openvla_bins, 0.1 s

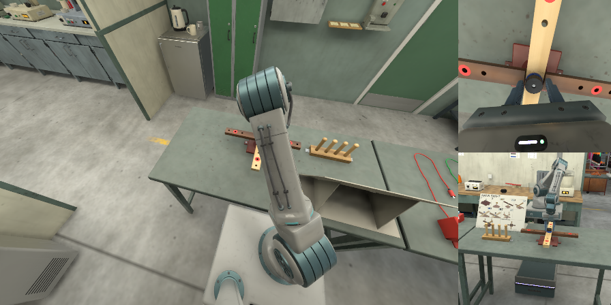R 182 -100 829, 0 57 82, -100 -2 2, 46. Base. Camera 727, 0 -57 -82

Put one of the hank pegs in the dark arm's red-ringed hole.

128 127 127 128 128 128 106 128 128 128
